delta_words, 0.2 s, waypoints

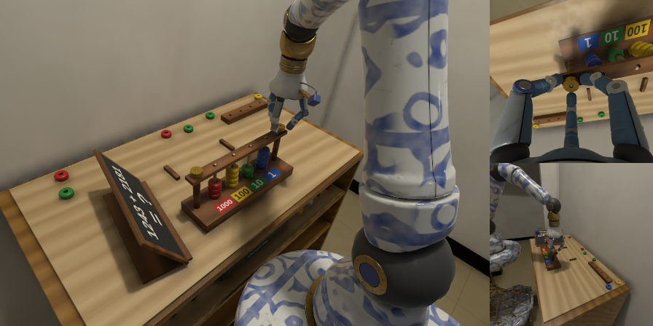R 132 413 656, 0 100 0, -100 0 -3, 32, tips 0 -24 146, 21 12 146, -20 12 147. Base. Camera 570, 6 64 76, 100 -10 0

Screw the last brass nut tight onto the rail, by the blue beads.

R right 0 ccw 28 open 1t500500501i499500500m500500500 B500500500
